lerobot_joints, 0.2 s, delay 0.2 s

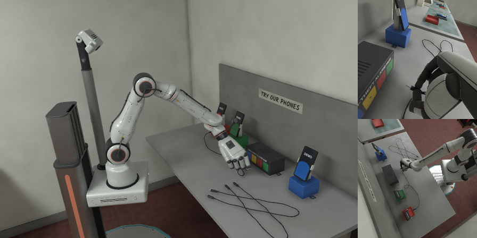R joints -10 22 110 -72 48 122, 695 -9 838, 33 10 -94, 29 -96 0, 0, tips 24 53 154, 27 77 156, 9 64 89, -15 61 79, -31 59 72. Torso joints 419. Base. Camera 348 -1333 1697, 2 92 -38, 100 -5 -7
{"j1.pos": -10.1, "j2.pos": 22.1, "j3.pos": 109.8, "j4.pos": -72.1, "j5.pos": 47.8, "j6.pos": 122.2, "grip.pos": 0, "thumb_x.pos": 24.5, "thumb_y.pos": 53.0, "thumb_z.pos": 153.9, "index_x.pos": 26.6, "index_y.pos": 77.3, "index_z.pos": 156.3, "middle_x.pos": 9.3, "middle_y.pos": 64.5, "middle_z.pos": 88.8, "ring_x.pos": -14.6, "ring_y.pos": 61.3, "ring_z.pos": 79.3, "little_x.pos": -31.0, "little_y.pos": 59.3, "little_z.pos": 72.0, "t1.pos": 418.7, "forward.pos": 0.0, "left.pos": 0.0, "turn_left.pos": 0.0}

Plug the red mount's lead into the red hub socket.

{"j1.pos": -10.3, "j2.pos": 24.1, "j3.pos": 106.5, "j4.pos": -70.2, "j5.pos": 49.7, "j6.pos": 118.5, "grip.pos": 0, "thumb_x.pos": 27.3, "thumb_y.pos": 72.0, "thumb_z.pos": 143.8, "index_x.pos": 30.2, "index_y.pos": 58.5, "index_z.pos": 144.9, "middle_x.pos": 9.3, "middle_y.pos": 64.5, "middle_z.pos": 88.7, "ring_x.pos": -15.0, "ring_y.pos": 61.8, "ring_z.pos": 78.8, "little_x.pos": -30.3, "little_y.pos": 59.2, "little_z.pos": 72.0, "t1.pos": 418.6, "forward.pos": 0.1, "left.pos": 0.0, "turn_left.pos": 0.0}
